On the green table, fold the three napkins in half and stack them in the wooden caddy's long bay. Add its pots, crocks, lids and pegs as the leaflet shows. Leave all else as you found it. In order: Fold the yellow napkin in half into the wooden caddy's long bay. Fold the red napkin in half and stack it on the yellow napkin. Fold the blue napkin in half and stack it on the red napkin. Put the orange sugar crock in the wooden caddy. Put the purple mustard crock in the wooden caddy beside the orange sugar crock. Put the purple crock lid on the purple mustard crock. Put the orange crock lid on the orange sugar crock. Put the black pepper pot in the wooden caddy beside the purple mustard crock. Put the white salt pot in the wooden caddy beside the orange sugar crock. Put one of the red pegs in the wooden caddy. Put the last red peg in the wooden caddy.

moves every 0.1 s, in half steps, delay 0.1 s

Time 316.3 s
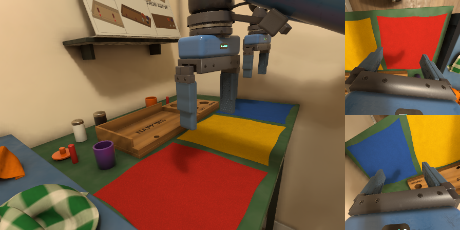C519 R573524415500600500423500436094e636482370 L515528325500600500423500436094e578495283

hold
B501500501
B505500503
R500500500 L500500500 B511499507
B516498510
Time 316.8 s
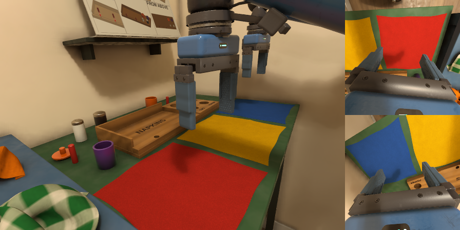C519 R571524416500600500424500435094e634482372 L514528325500600500424500435094e577495284

B521498513
B525498515
B528498518
B530498519
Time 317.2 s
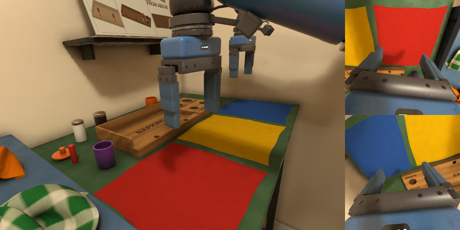C519 R560524421500600500427500432094e627482377 L507528328500600500426500432094e573495287

B532498520
B534498521
B534498522
B534497522
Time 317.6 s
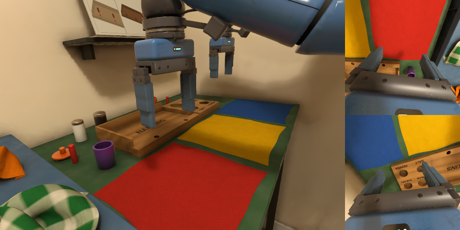C519 R543524426500600500431500428094e614482387 L497528330500600500431500428094e565495294

B533497521
B531498519
B527498517
B524498516
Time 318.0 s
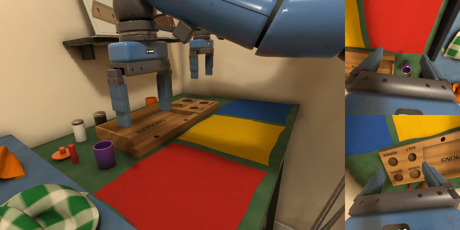C519 R525524432500600500436500423094e596482398 L485529333500600500436500423094e554495302

B520498513
B516499510
B511499507
B506500504
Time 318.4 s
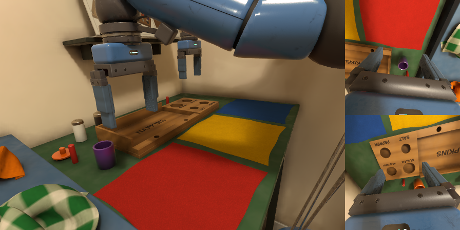C519 R516524433500600500439500421094e589482402 L479529333500600500439500421094e550495305

hold
hold
hold
hold
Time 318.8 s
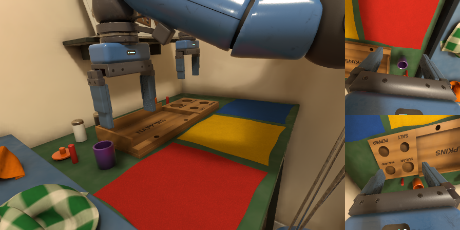C519 R516524433500600500439500421094e587482403 L479528333500600500439500421094e549495305

hold
hold
R506500494500504500500 L507500504500504500500
R514500487500510500495 L516500509500510500495
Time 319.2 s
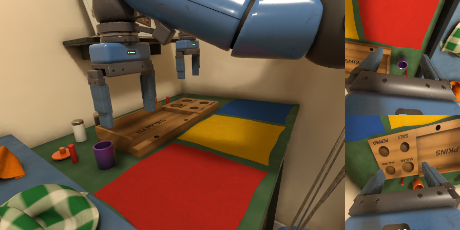C519 R516524433500600500438500421094e588483402 L479529334500600500438500422094e550495305

R526500478500516500500 L530500517500516500500
R537500471500524500491 L539500524500524500491
R542504466500528500500 L543502529500528500500
R543508465500530500496 L547504531500530500496
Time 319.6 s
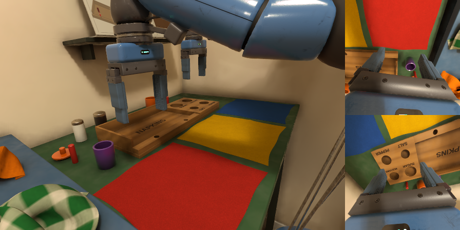C519 R522524428500600500428500431085e592486400 L486529338500600500427500431085e553495305

R543510465500532500500 L546506528500532500500
R542512466500532500495 L544508527501532498495
R539512467500530500500 L543508526501530498500
R537514468498530499496 L543510526500530500496
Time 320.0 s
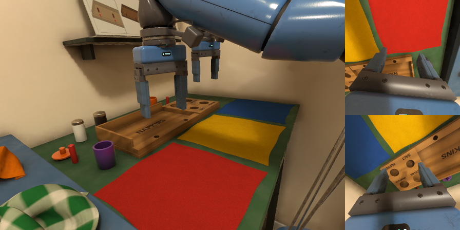C519 R532527419500600500412500453076e605492394 L497531345500600500412500453076e560496302

R536516470498532499500 L541512525500532500500
R535518471500532500496 L540514523501532498496
R534520473500530500500 L537514523501530498500
R534520473500530500496 L536514522500530500496
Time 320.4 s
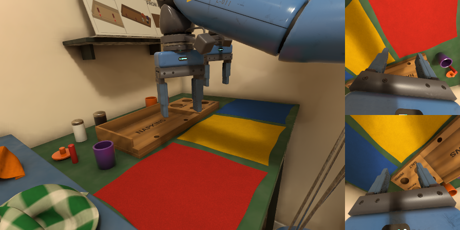C519 R540531413500600500403500476068e613494390 L506534350500600500403500475068e564496300

R531522474500530500500 L535516520500530500500
R529522477500530500495 L533518519502530501495
R528522479498532499500 L534518517503532499500
R526524478498532499496 L532518516501532498496
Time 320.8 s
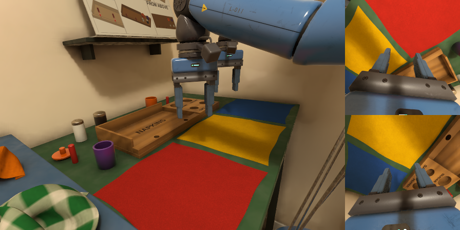C519 R546535408500600500400500496059e620496387 L513537354500600500400500496059e566496298

R525526480500530500500 L530520517500530500500
R524524482500530500496 L531520515500530500496
R522524482500532500500 L529520514500532500500
R522526482500532500497 L527522513500532500497
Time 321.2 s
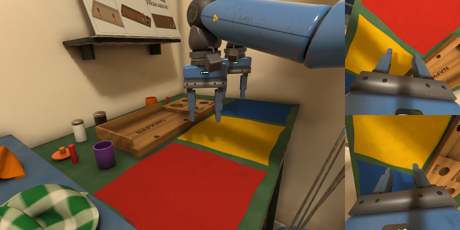C519 R551541404500600500402500520051e627496385 L519541357500600500402500520051e568496296

R521526484500532500500 L525524512501534498500
R520528486500534500500 L526526510501536498500
R517532487500538500500 L526530510500536500500
R517538487500536500496 L525536509500534500496
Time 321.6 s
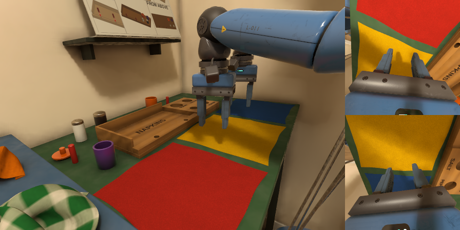C519 R556547400500600500411500545048e633496384 L525547360500600500411500546048e569496294

R512540491500526500500 L518540505500526500500
R509540496500516500500 L510540503500516500500
R504534498 L503534502502508501500
R500526500 L499526502
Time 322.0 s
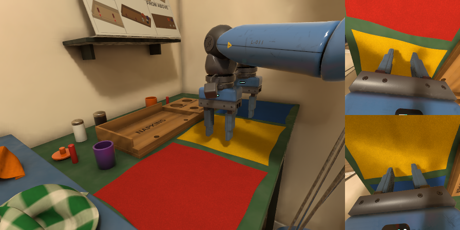C519 R558556399500600500420500560044e636496383 L529556361500600499420500560044e570496293

R500512500 L500514500
R500502500
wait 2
R500500500 L500500500
R500504500 L500504500
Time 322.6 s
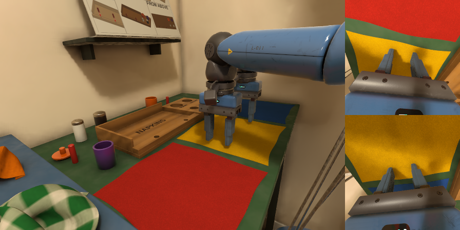C519 R558559398500600500420500560044e636496383 L529559361500600500421500561044e570496293

R501508498 L500508500
R501510498 L501510498
R501512498 L501510498
R501510498 L501510498
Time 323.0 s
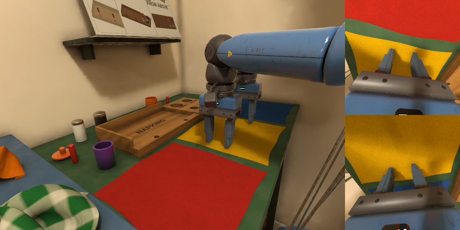C519 R558560398500600500420500560044e636496383 L529560361500600500421500561044e570496293

R501506498 L501508498
R501508498 L501506498
hold
hold
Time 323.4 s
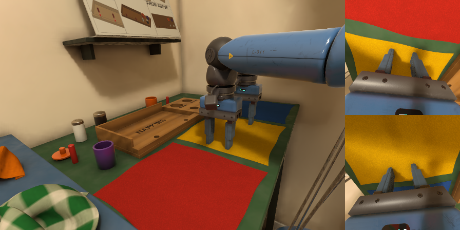C519 R558561398500600500420500560044e636496383 L529561361500600500421500561044e570496293

R500508500500502500492 L500506500499500497492
hold
L501508498500500500500
hold
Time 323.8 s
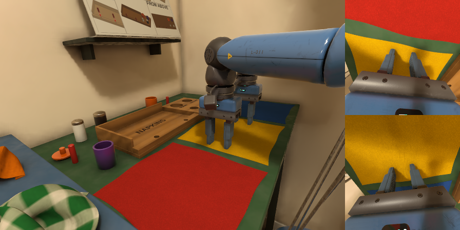C519 R558561398500600500421500561037e636496383 L529561361500600500421500561036e570496293

hold
hold
R500508500500500500493 L501506498501500498494
hold
hold
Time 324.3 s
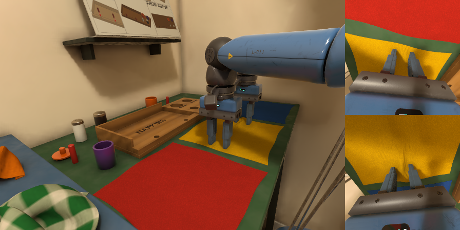C519 R558561398500600500421500561031e636496383 L529561361500600500421500561031e570496293

hold
R500508500500500500494 L500508500498500499494
hold
hold
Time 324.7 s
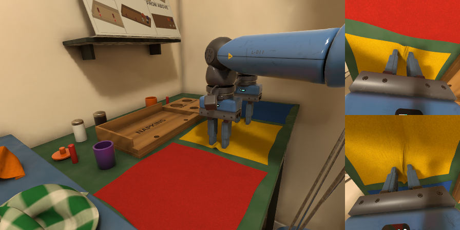C519 R558561398500600500421500561025e636496383 L529561361500600500421500561025e570496293

hold
R500508500500500500493 L501506498500500500493
hold
hold
hold
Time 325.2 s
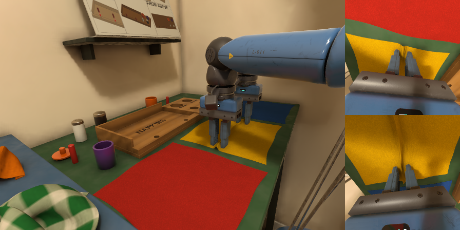C519 R558561398500600500421500561019e636496383 L529561361499600500421500561018e570496293

R499508502500500500493 L500506500499500497494
hold
hold
L500508500500500500500
R500508500500500500494 L500508500500500500495
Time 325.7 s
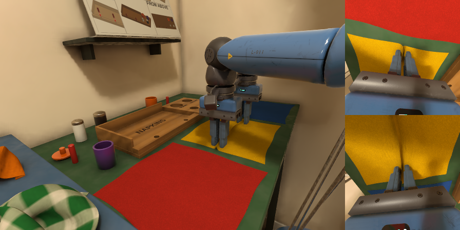C519 R558561398500600500420500561013e636496383 L529561361500600500421500561013e570496293

hold
R499508502500500500503
hold
R499508502500500500495 L501506498500500500495
hold
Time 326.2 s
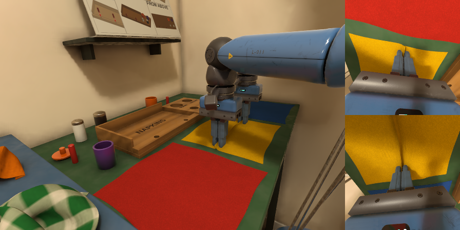C519 R558561398500600500420500561005e636496383 L529561361500600500421500561006e570496293

hold
hold
hold
hold
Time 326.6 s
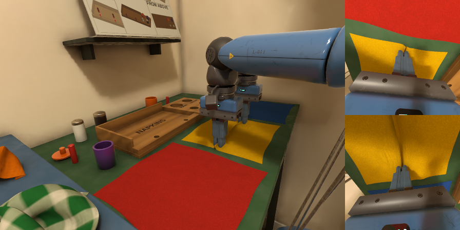C519 R558561398500600500421500561002e636496383 L529561361499600500421499561002e570496292

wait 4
R499506502 L500504500
R499502502 L500502500
R499496502 L500494500
R499486502 L501486498
R499476502 L501476498
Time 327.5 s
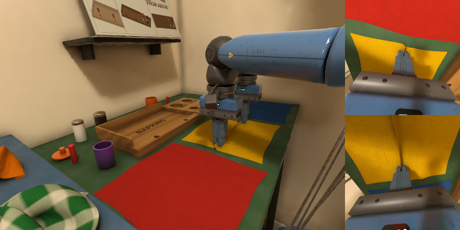C519 R558561398500600500420500561002e636497383 L529560361500600500421500561002e570496292

R500470500 L501470498
R500462500 L501462498
R500456500501500503500 L501456498502500501500
R500452500504500505500 L501454498502500504500
